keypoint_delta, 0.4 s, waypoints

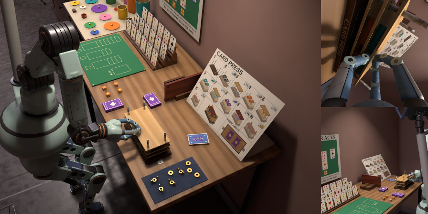R -97 984 853, 81 41 41, 38 -91 16, 3, tips 0 -14 147, 6 5 144, -4 6 146. Base. Camera 1079, 0 71 71, 100 0 0

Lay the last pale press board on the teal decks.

R502500500495510499501499501t500499499i507502503m491502501 B500500500
